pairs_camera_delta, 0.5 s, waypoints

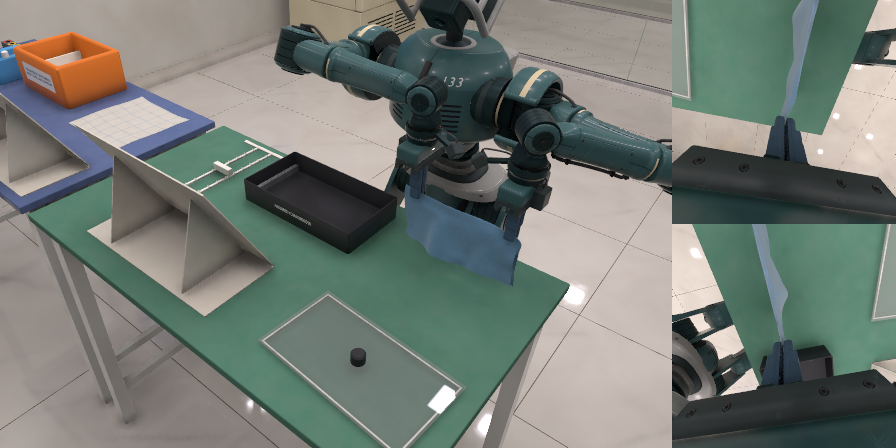R 166 -68 1142, 0 80 60, -64 46 -62, 2. L 326 17 1032, -2 80 60, 66 -44 61, 3. Base. Camera 1649, 1 -80 -60

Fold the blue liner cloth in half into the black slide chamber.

R: position x=-25 y=+69 z=+16 grip=-1 | L: position x=-25 y=+69 z=+16 rotation rx=+0.1 ry=+0.1 rz=-0.2 grip=-3 | base forward=+0 left=+0 turn_left=+0.0
